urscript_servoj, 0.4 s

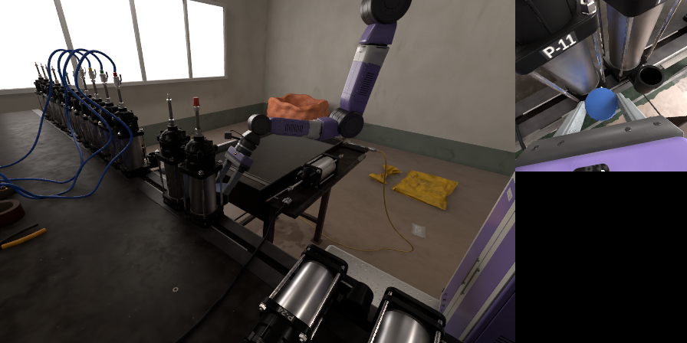R joints -35 1 -17 95 13 -64 -23, 598 446 80, 18 54 -82, 95 -30 1, 67. Torso joints 596. Camera 32 948 527, 56 -70 -45, -77 -64 4
servoj([-0.6148, 0.0249, -0.2908, 1.6565, 0.2266, -1.1106, -0.3981])
rq_move(99)
set_torso([0.596])

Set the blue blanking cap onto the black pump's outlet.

servoj([-0.6863, 0.0084, -0.3600, 1.6740, -0.1043, -1.0768, 0.1907])
rq_move(105)
